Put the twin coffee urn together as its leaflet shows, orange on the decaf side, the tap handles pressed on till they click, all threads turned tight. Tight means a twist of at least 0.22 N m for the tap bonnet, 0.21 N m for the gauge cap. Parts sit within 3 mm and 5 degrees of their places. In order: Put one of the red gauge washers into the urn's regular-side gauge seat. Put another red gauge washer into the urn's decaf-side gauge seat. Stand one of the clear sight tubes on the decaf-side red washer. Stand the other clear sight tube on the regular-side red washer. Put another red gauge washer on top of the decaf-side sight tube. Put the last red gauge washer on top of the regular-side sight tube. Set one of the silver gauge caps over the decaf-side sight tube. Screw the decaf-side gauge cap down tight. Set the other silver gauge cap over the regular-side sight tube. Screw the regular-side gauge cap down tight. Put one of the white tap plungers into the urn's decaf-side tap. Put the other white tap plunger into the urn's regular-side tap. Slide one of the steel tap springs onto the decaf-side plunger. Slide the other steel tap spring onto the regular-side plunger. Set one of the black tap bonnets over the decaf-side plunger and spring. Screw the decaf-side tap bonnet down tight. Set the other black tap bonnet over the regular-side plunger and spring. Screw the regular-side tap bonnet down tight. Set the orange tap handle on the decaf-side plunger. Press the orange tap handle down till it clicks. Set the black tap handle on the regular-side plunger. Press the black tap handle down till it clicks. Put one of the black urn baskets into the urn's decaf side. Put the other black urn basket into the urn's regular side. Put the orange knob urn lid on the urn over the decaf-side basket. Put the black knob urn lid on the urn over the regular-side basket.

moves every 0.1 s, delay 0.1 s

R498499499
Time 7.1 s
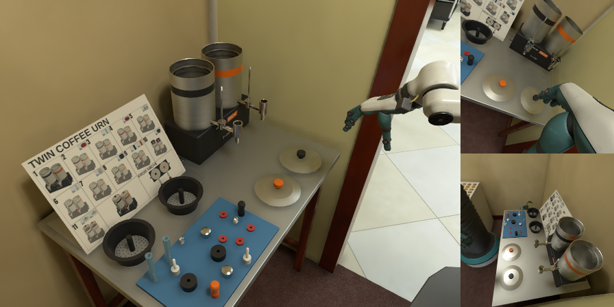C540 R592635432500600500432500573096t515488623i521606624m504606625r487607622l472604602e679582373

Rm500498500
Ri498500500m500481499r500489501l500498501
Ri496500500m500456485r500458494l502476507
Ri495500500m502444462r502436467l506446496
R499499500m502457456r503448447l507438468
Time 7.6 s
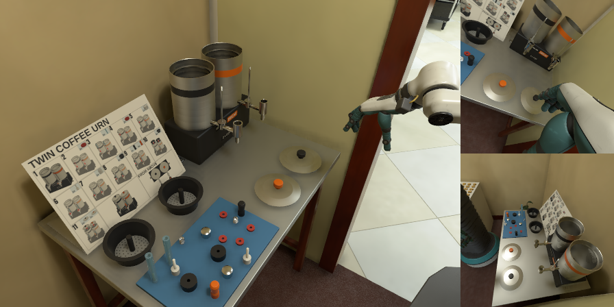C540 R592635431500600500432500573093t515488623i519606624m504586623r487592623l472599605e679582373

Ri498500500m502481467r502476454l504461454
Rr501496475l502487462
Rm500499493r500500493l500501484
Rt500501500i499499500m500500496r500500496l501500495
R499497503501501500500t500511501i499489501r500500498l501500497e497523497
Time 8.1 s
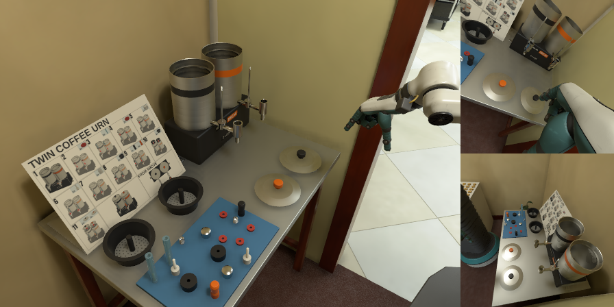C540 R592635432500600500432500573072t515488623i516605624m506544576r490540568l478539562e679582373

R495496505t500512501e485557492
R490496506500501501500t500514499i500485496l500500499
R487497506499502500500t500512494i500487489
R485501511499505501500t500513486i501486483
R481506516498508502500t500511484i501489486
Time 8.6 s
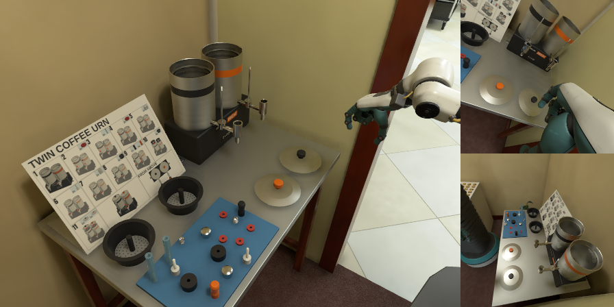C540 R589634434499600500434500575042t515507621i515584618m506544575r490540566l479539560e670604370

R478510519498509502500t501510488i502490493
R476513520498511502500t501505494i501497498
R472521523498516504500t500503498i500497500
R472529522497522506500
R484535508497523507500t500505499i500495499m500500498r500500499l500500499
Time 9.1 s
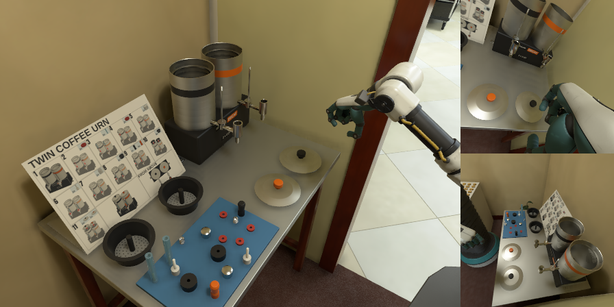C540 R578642445493600496450500587026t516518607i516574607m506544575r490540566l479539560e641626368

R503536489498523507500t501504500i500499500m500500499r500501500l501500500
R525535468499525507500t501505499i501495499m500500499r500500499l500500499
R537530455499527508500t500499500i500501500m500500501r500500501l501500500
R540526450500524508500t500501499i501497499m500500499r500500499l500500499
R536522454500518506500t500499501i499503501m500500501r500500501l500500501
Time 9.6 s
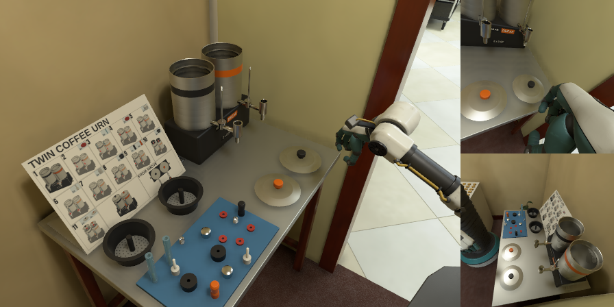C540 R584658434479598498490500599020t517522606i517570607m506544574r490540566l479539559e644636354

R526517465500510504500
R516511477
R507505489i500501500
hold
R498499500
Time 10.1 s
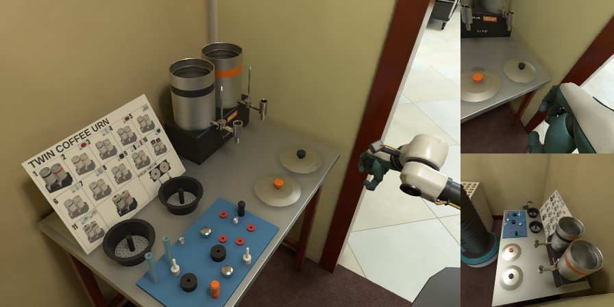C540 R594665422474596501502499600021t517522607i517572608m506544574r490540566l478539560e665632342

hold
hold
B500499504
B501497513
B502495527
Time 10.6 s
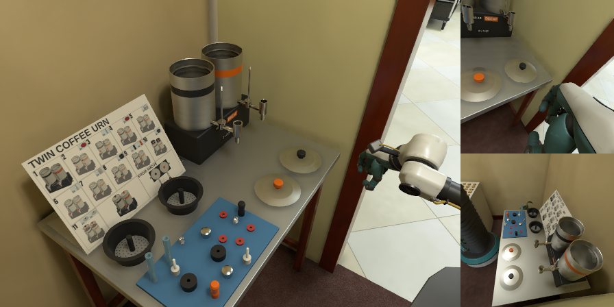C540 R593665422474597501501500600021t517522607i517572608m506544574r490540566l478539560e664632342

B504493540
B505490552
B506488562
B507487570
R499499499 B507486575
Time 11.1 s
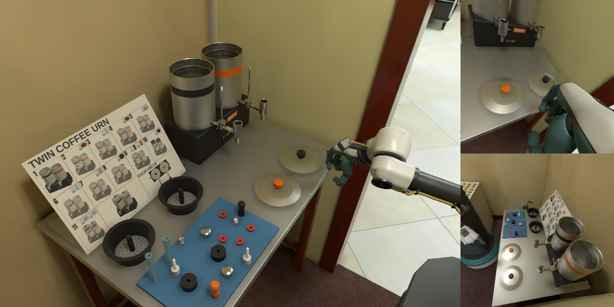C540 R570665425474597496484500599021t517522607i517572608m506544574r490540566l478539560e656632357

B507485578
B508485579
B508486575
B507488569
B506489563
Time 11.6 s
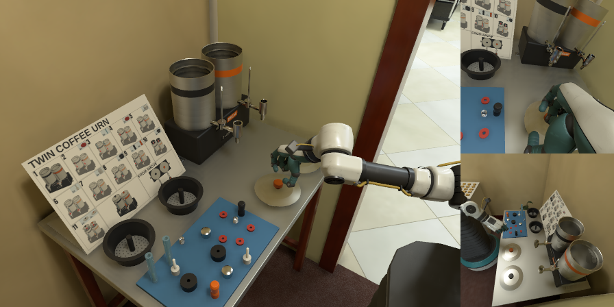C540 R533665422476597489457500590021t517522607i517572608m506544574r490540566l478539560e634632380

B505490553
B503492541
B502495528
B501497514
hold
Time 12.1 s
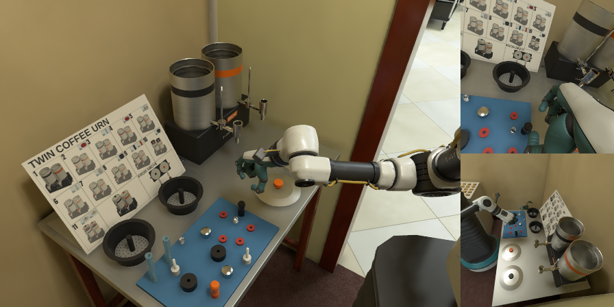C540 R513665416478597485444500583021t517522607i517572608m506544574r490540566l478539560e618632391

hold
R504504495500502500500 B500500500
R507511491499504501500
R510522487498510503500
R510530487497516505500
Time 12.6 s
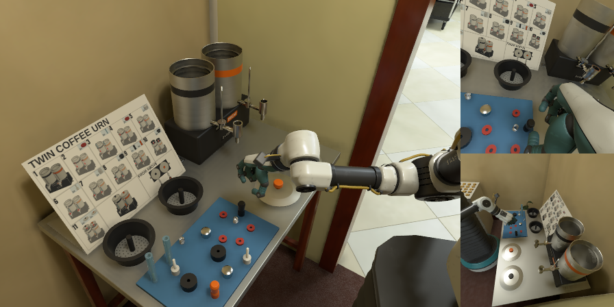C540 R515668414477596485446500584021t517522607i517572608m506544574r490540566l478539560e618633390

R509540490497522507500
R505545494497526508500
R503549496498525508500
R501547497499521507500
R501537498499514504500
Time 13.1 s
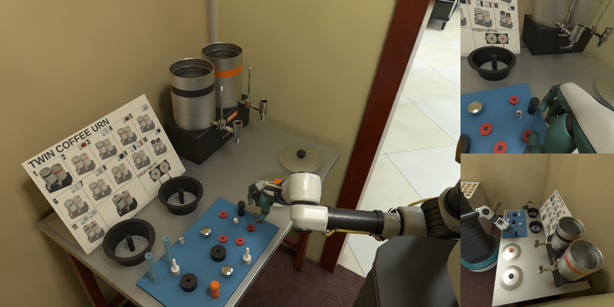C540 R518688411461592493481500598021t517522607i517572608m506544574r490540566l478539560e618644367

R500526498500507502500
R500513499500503501500
hold
hold
R499498499
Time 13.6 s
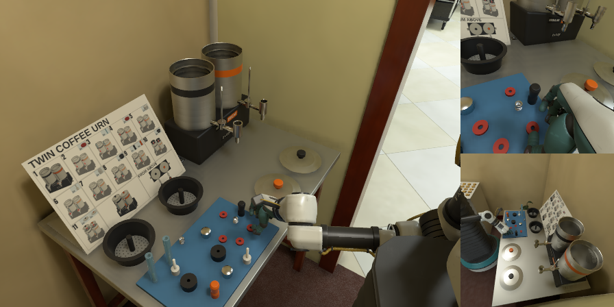C540 R518698410458591496491500600021t517522607i517572608m506544574r490540566l478539560e616646360

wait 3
R499498499
R499497499
hold
R499498499
R499499499
hold
R499503499
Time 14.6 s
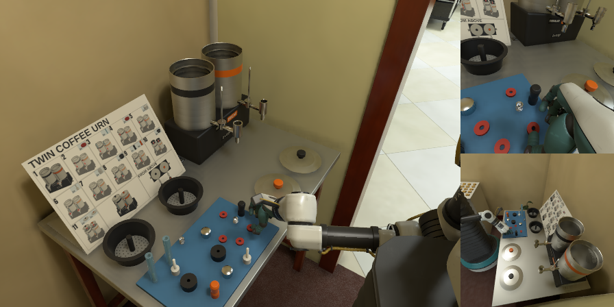C540 R518697410458591496491500600021t517522607i517572608m506544574r490540566l478539560e615646360

R499510499
R500517499
R500519499
R500515499
hold
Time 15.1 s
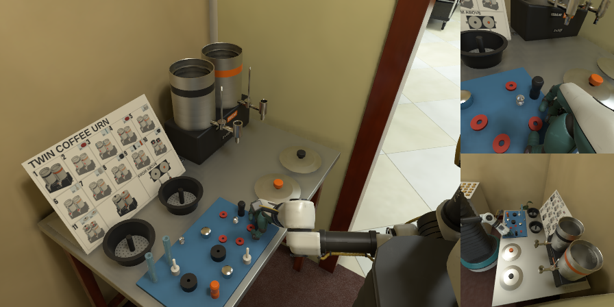C540 R518704410458591496491500600021t517522607i517572608m506544574r490540566l478539560e614647358

hold
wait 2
Rt501505500i501495500
hold
Ri500495500
Ri500495500
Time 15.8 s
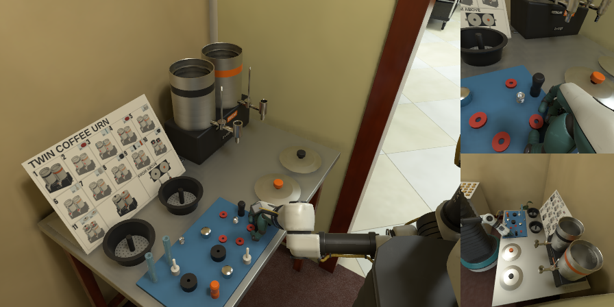C540 R518705410458591496491500600016t517525607i517569608m506544574r490540566l478539560e614647358

Ri500495500
Rt499497500i500495500
Ri500495500
Ri500495500
Ri501495500
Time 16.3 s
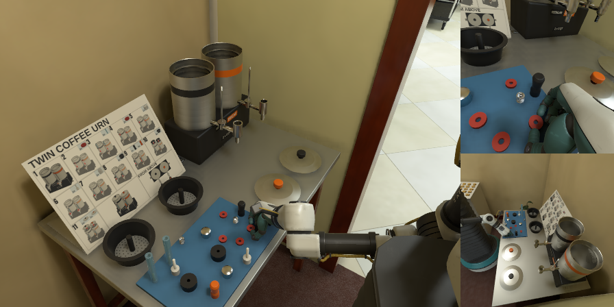C540 R518705410458591496491500600013t517525607i518562608m506544574r490540566l478539560e614647358

Ri501495500
Ri501495500
Rt500503499i500498499m500500499r500500499l501500499
Rt500505498i500498497m500500497r500500497l501500497
Ri500498497
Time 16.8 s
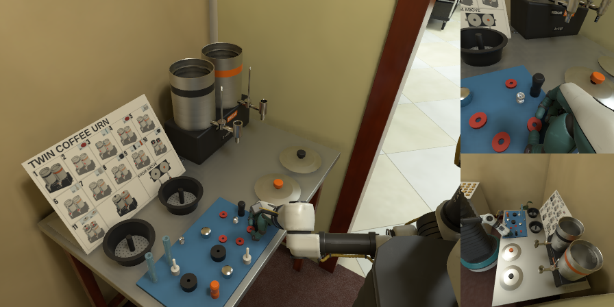C540 R518705410458591496491500600012t517524607i519557609m506544574r490540566l479539560e614647358

Rt501505498i501495497m500500497r500500497
Rm500500497r500500497l500500497
Rt500502499i501495498m500500497
R499500500t499501499m500500497r500501498
Rl500501499
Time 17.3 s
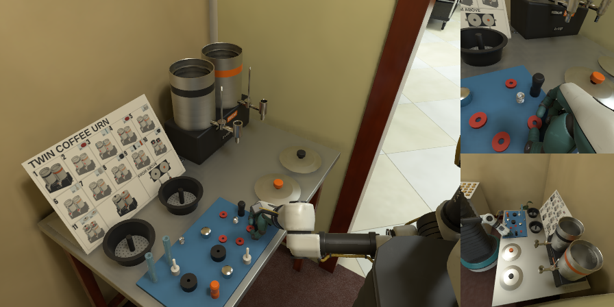C540 R518705410458591496491500600010t518527607i518560608m506544569r490540561l479539555e614647358

hold
R499498499t499502499i501494498r500501499
R499490499t499503498m500500499l500501499
R499479500t499502498r500501498
R499461502i501495498r500500499
R499446504t499501499l501500500
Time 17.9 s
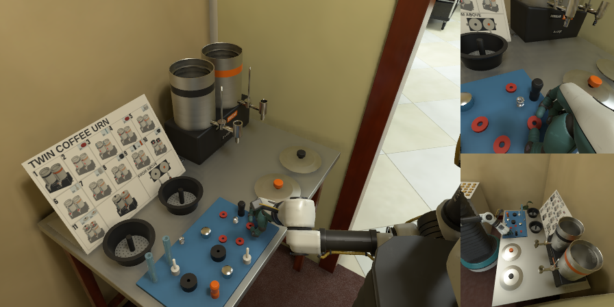C540 R517700410458591496491500600010t517526607i518560609m506544567r490542559l478541554e614647359

R498435507m500500501r500500501l501499501
R496431513t500502499i501494497
R495431521500501500500
R493433529t500503498m500500499r499501499l500501499
R492440538t500504498m500500498r499501498
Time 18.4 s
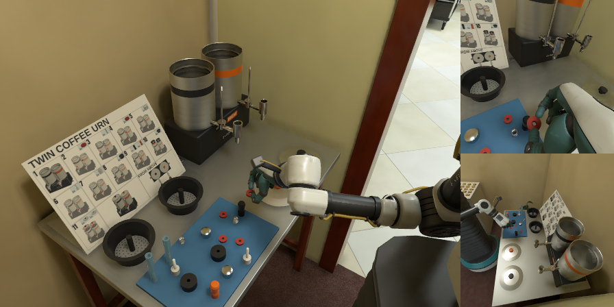C540 R516669417457590496491500600010t517526607i519559609m506544568r490541560l479540554e617642373

R490448547t500503498m500500497l500501498
R489458556500501499500t499501498i500496497m500500499l500500499
R488466561m500500501r500500501l500499500
R487473565m500500502l500499501
R486475566i501495498r500499502
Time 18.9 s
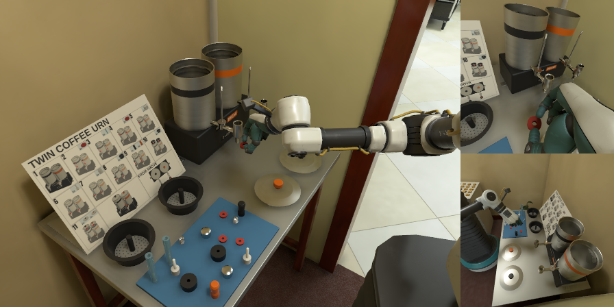C540 R512648443458591496492501600011t517526607i518559608m506544566r490542559l478541553e614617409

R485475566501501500500t500502499i501494498r500500501
R483473564t500503499i501494497r500500499
R481472561501501501500m500500499l501501499
R480472556t500504498i501493497m500501498r500501498
R479473550501501500500m500500497r500501498l500501498
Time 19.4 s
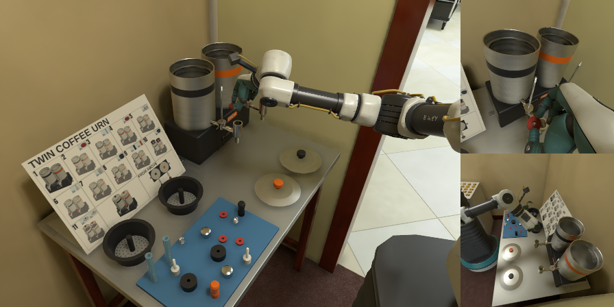C540 R504636475458591497493501600010t517526608i518559609m506544566r490542559l478541553e600609416

R478475545m500501498r500501498
R481484534i502493496m500501498
R485497523
R492505511
hold
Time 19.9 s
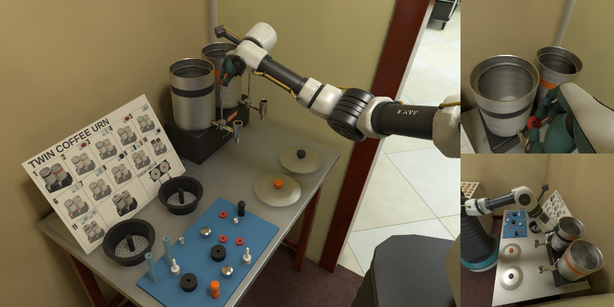C540 R495629494458591497494501600010t517527608i519560609m506545563r490543557l478541552e573606413

Ri500493496r500500499
Rt499501498i500495497m500499501r500499500
R500499497m500499503r500499502l501500502
Rl501499502
Rm500499503r500499503l501499502
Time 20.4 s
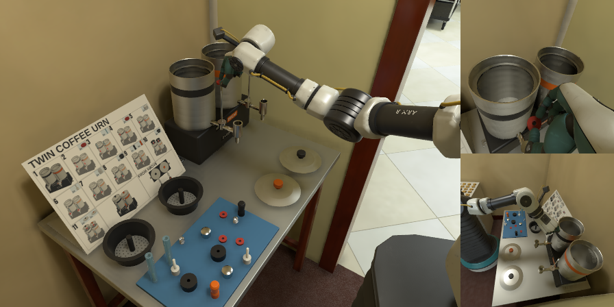C540 R495630494458591498494500600010t517527607i518559609m506544565r490542558l478541552e570606412

R501498497
hold
R502498497
hold
hold
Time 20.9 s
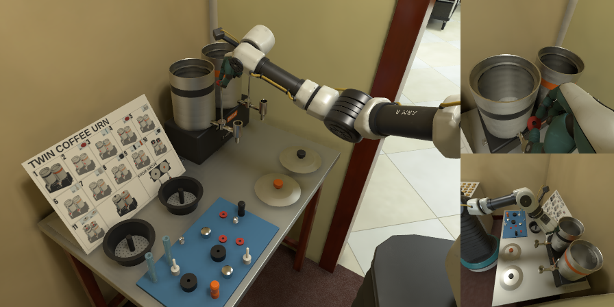C540 R495630494458591498494500600010t517526607i518559609m506544567r490541560l479540554e571606412

hold
R503499499
R504501499
R504504499
R502505498
R501506498
R501507498
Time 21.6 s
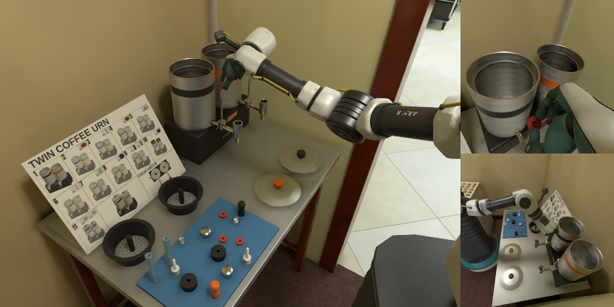C540 R495632494458591498494500600010t517526607i518559609m506544567r490541560l479540554e572607412

R501511498
R501517498
R501528498
R501536498
R501543498
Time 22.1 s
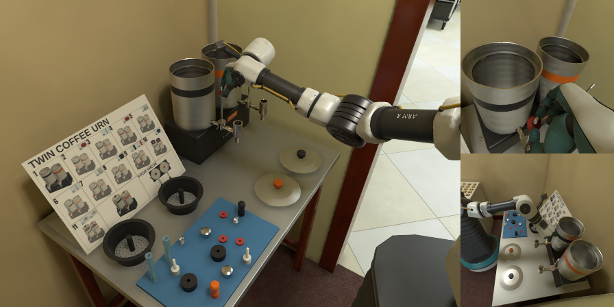C540 R495640494458591498494500600010t517526607i518559609m506544567r490541560l479540554e572609411

R500543498
R501541498
R501535498
R501525499
R501516498
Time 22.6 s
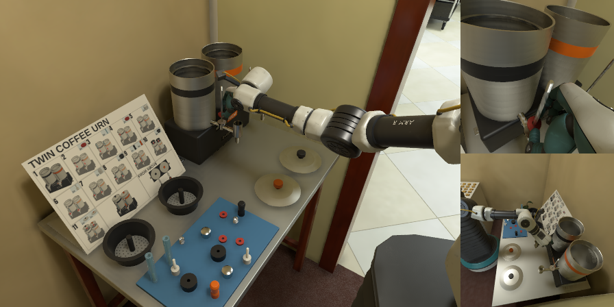C540 R495661494458591497494500600010t516526607i518559609m506544567r490541560l479540554e568613406

R501507498
hold
hold
hold
hold
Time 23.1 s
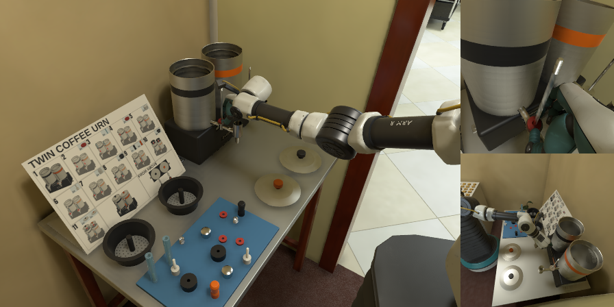C540 R495666494458591498494500600010t516526607i518559609m506544567r490541560l479540554e565613405

hold
R502497498
hold
hold
R501497498
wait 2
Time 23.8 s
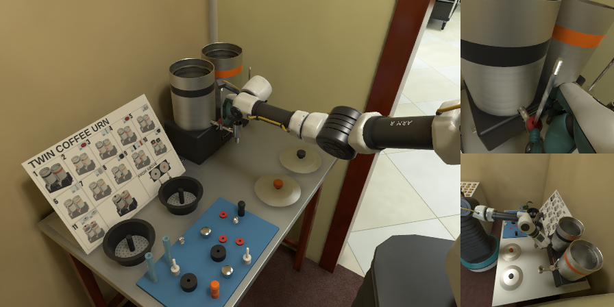C540 R495666494458591498494500600010t516526607i518559609m506544567r490541560l479540554e566613405

Rt500501500i500497499
Rt499500500i500499500
Rt500498500i500502500
Rt500495500i500505500
Rt499491500i498514499m500500502r500500502l500500501
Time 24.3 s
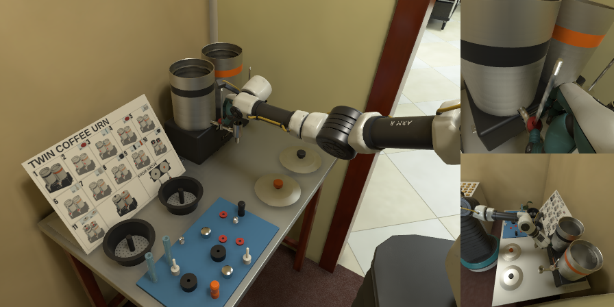C540 R495666494458591498494500600011t516525607i518560609m506544567r490541560l479540554e565613405

Rt500496499i499512499m500500504l500500503
Rt500500499i499508499m500500505
Ri500502499m500500505r500500502l500500503
Rt501502500r500500502
Rr500500502l500500502
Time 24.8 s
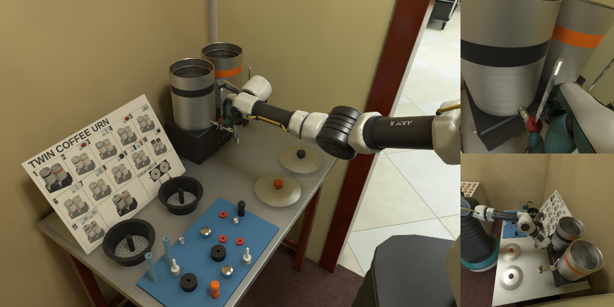C540 R495666494458591498494500600022t516521606i517572608m506543573r490541563l478540557e565613405

Rm500500501r500500502
hold
R502492498l501499501
R502483498r500499501
R503470498
R505459496
R513459492
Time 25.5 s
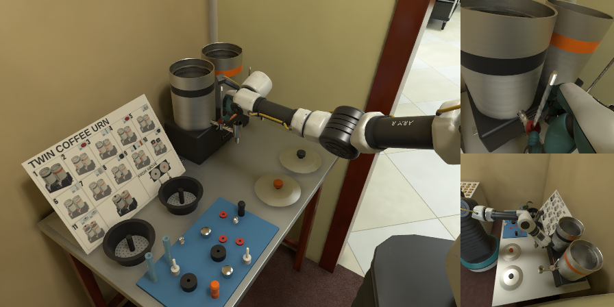C540 R496661494458591498494500600021t517522607i517572607m506543574r490540566l479539560e568613406

R525471483
R534489476
R538503473
R538513474
R535518471
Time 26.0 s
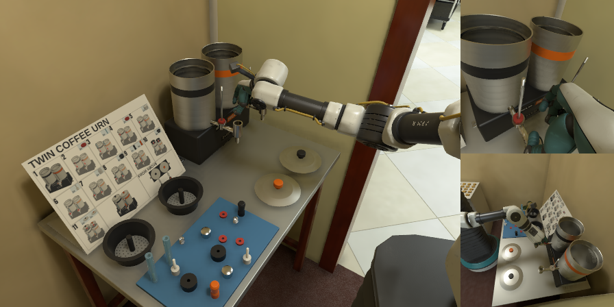C540 R507650487458591499495499600021t517522607i517572607m506543574r490540566l479539560e594614413

R531521465
R528523457
R522526448499499500500
R515527439499497500500
R505526434499493500500
